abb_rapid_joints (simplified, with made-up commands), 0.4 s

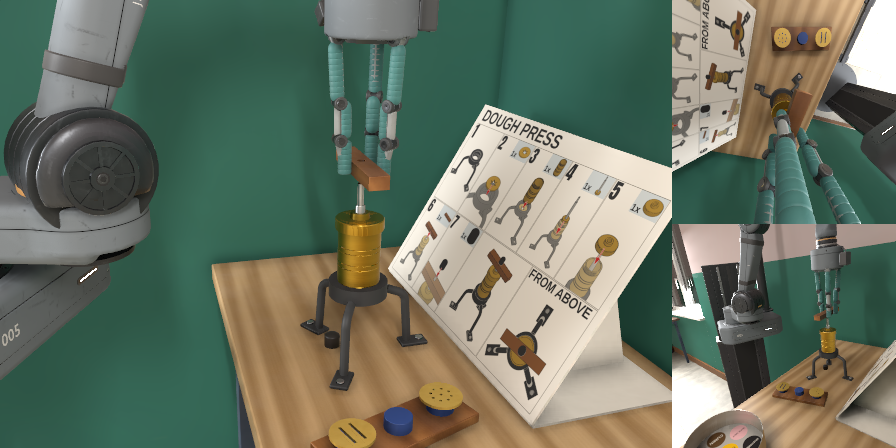R joints -10 -36 9 95 -26 90 24, 434 256 247, 0 1 -100, -8 -100 -1, 36. Torso joints 711. Base. Camera 525 -483 438, -16 93 -34, 98 17 1
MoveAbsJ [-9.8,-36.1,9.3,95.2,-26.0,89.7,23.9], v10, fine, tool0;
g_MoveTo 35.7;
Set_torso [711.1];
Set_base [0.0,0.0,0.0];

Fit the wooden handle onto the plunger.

MoveAbsJ [-9.8,-36.2,9.5,95.8,-25.8,88.9,24.2], v10, fine, tool0;
g_MoveTo 30.4;
